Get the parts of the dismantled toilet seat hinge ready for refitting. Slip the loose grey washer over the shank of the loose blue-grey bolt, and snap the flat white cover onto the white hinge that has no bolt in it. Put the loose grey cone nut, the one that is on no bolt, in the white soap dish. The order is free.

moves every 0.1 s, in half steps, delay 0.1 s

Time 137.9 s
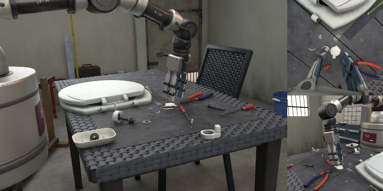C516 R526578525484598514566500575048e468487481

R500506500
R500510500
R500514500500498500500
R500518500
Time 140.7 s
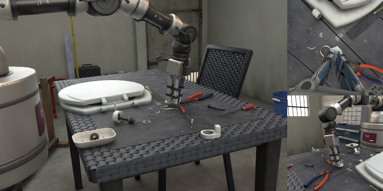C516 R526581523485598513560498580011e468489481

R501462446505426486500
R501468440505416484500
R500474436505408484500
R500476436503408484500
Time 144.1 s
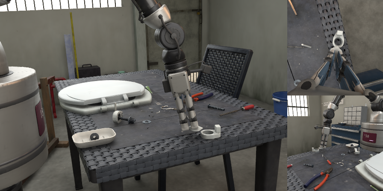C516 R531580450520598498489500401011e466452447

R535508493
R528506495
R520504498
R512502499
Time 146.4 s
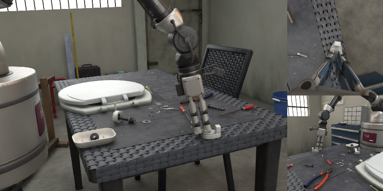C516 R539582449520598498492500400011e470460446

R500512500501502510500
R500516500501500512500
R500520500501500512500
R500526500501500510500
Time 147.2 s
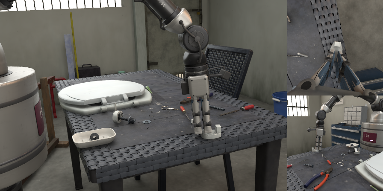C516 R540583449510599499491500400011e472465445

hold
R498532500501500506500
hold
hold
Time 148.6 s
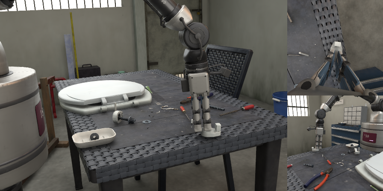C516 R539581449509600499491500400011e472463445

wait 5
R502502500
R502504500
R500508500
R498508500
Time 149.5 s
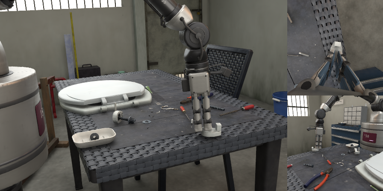C516 R540581449509600499491500400011e472464445

R500508500
hold
hold
R498502500500500500515
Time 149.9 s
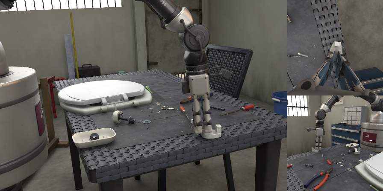C516 R540582449510600499491500400011e472464445

hold
R500502500
hold
hold
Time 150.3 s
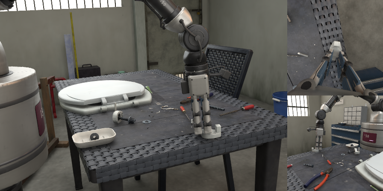C516 R540582449510600499491500400024e472464445

hold
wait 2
R500494500
R500484502
R503468508498500498500
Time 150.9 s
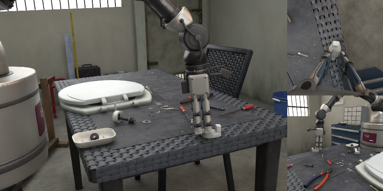C516 R540582449509600499491500400026e472464445

R508460517494502499518
R516464539488504495500
R526476560483508489500
R531488578478510484500
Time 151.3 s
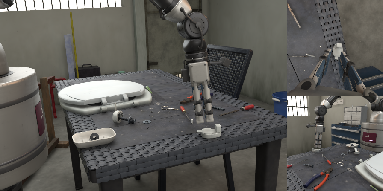C516 R542574454512599493489494401035e470460449

R536496589476512480500
R539498595478514474500
R539500595479514468500
R539502595482514461500
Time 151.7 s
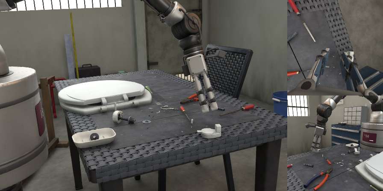C516 R550573473526593475477480405044e469466465

R539504595488514457500
R541504593494514454500
R538504591500512452500
R536506587504510451500
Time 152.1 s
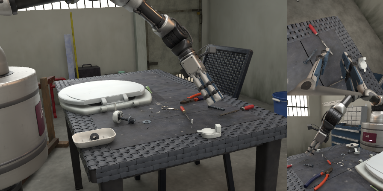C516 R558573493550579464461482409044e466477481

R531508576506508457500
R523506552507506467500
R515504533506502477500
R507502515
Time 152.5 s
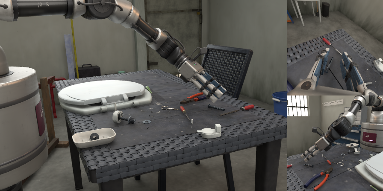C516 R564574507568563463453498412044e462491490

hold
R502500500500500500500
hold
hold
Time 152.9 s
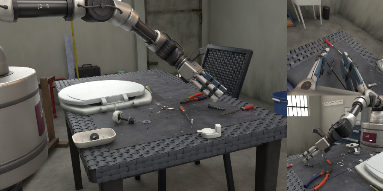C516 R565575508570562463454500411044e462494491

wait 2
R500508500500500500487
R500516498
R500528498
R502534498500502500500
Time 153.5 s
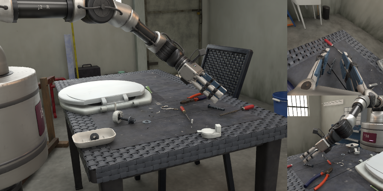C516 R565576508569562463454500411040e462495491

R502534500
R500526500
R500514500
R500506500
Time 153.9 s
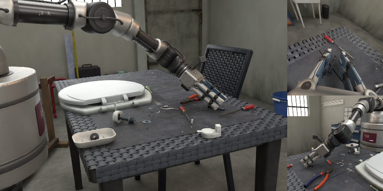C516 R565583508569562463453500412031e462503491

R500504500
hold
R500502500500500500469
hold
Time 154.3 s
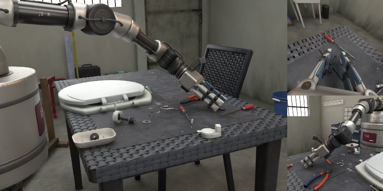C516 R565584508569562463453500412031e462504491

hold
hold
hold
R500500500
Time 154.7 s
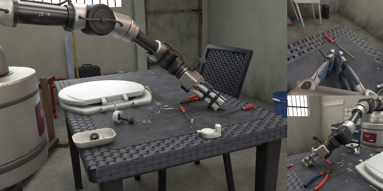C516 R565584508569562463453500412008e462504491

hold
hold
hold
hold
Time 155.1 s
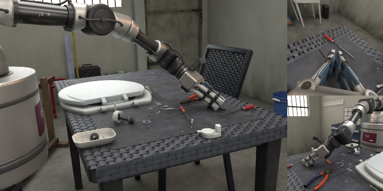C516 R565584508569562463453500412007e462504491

R500492500
R498482498
R489472491502506500500
R478468480502514502500
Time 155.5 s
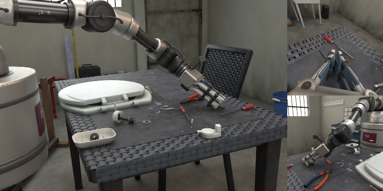C516 R564581508569562463452500412007e462502491

R457474464503526506500
R439484445505536508500
R426492434505544506500
R421496429505548506500
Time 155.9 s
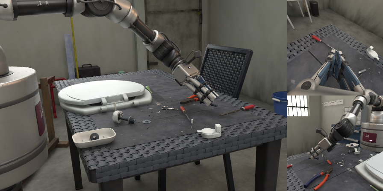C516 R554577499558565452436501424007e462490491

R419500429502550504500
R419502429500552502500
R419504429496552502500
R421504429496552500500
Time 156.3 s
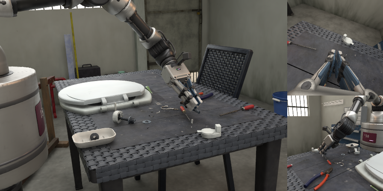C516 R537576484537567436413501451007e461481490

R423508431494552501500
R428510436492548499500
R439516449492540499500
R456520462494528501500
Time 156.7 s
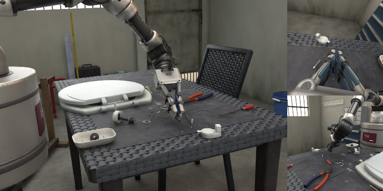C516 R521578470512564424401501484007e463480487

R476520478496516500500
R491516491
R498508498498502500500
hold
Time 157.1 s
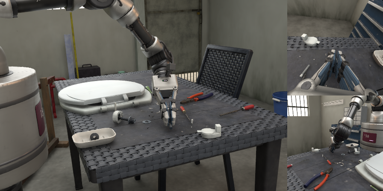C516 R517582466505562422400500494007e464484486

hold
hold
R500502502
R500504502
R500508502
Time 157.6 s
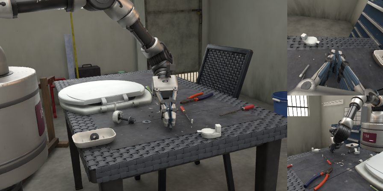C516 R517582466504562421400500495007e464485486

R500508500
R498508500
hold
R500502500
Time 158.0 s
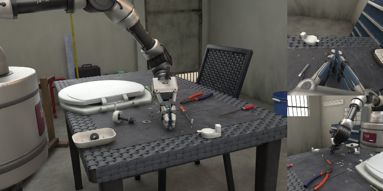C516 R517584466504562421400500495007e464486487

R500502500500500500519
hold
R500500500
hold
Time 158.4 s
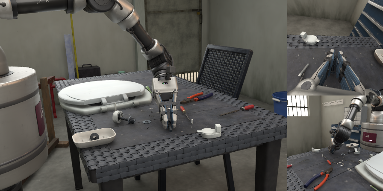C516 R517584466504561421400500495017e464486487

hold
hold
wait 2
R500492498
R500484498502500502500
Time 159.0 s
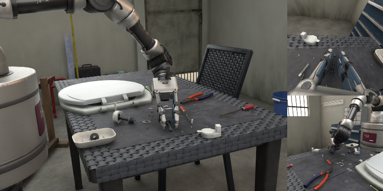C516 R517584466504561421400500495026e464486487

R500474500509504505500
R500472500515506511523
R500480498524508518500
R500490496530510523500
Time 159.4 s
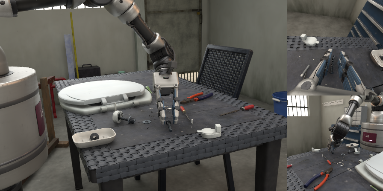C516 R517579466500566425400496497027e465481484

R500494496534512525500
R498496496538510525500
R500494496540508522500
R500496496542508520500
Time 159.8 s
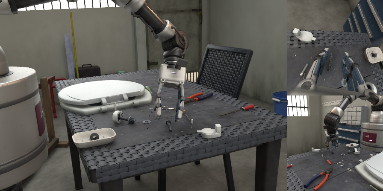C516 R516577466482581444402479501050e468475475

R500496496544508518500
R500496496543506514500
R500496496545504512500
R500496498547504510500
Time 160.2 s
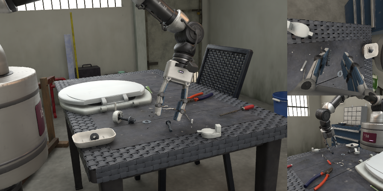C516 R516576465469591473406467497050e471472464

R500496496547506508500
R500496496545506504500
R500496496546506502500
R500494496546506500500
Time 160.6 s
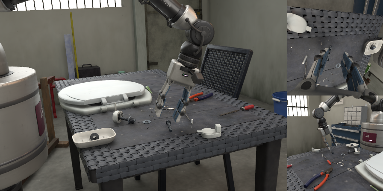C516 R516576464463593506407464488050e473469452

R500496496546508496500
R502496498545510492500
R502496496543510490500
R501496494541512488500
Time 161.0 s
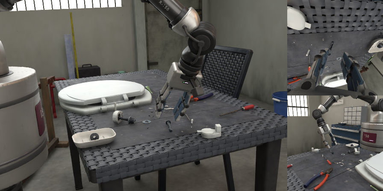C516 R516575464467586539406472482050e473468440

R501496494541514486500
R500496496539516484500
R500498496535516483500
R502498496529516483500
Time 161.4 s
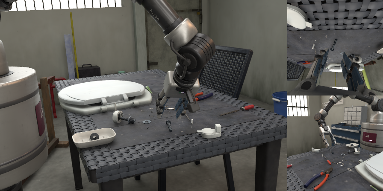C516 R517574463481573566402487486050e472468429

R502498496521514486500
R500498498513510491500
R500498500508504495500
hold
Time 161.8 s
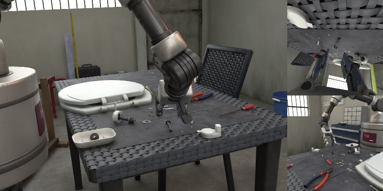C516 R517573462495563578400499495050e471468422

hold
hold
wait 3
R500508500500500500476
R500520500500502500500
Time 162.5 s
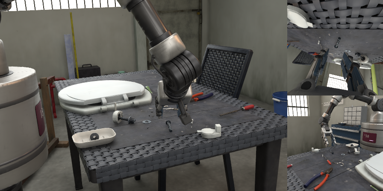C516 R517573462496562579400500495050e471468422

R500532500
R500540500500502500500
R500538500500502500500
R500530500
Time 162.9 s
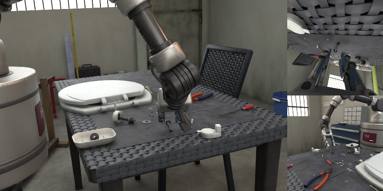C516 R517579462497561579400500496031e473473422

R500518500
R500508500
R500502500
R500502500500500500475
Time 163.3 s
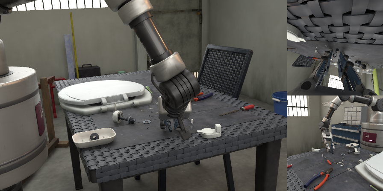C516 R517584462497561579400500496026e474476422

hold
hold
hold
hold
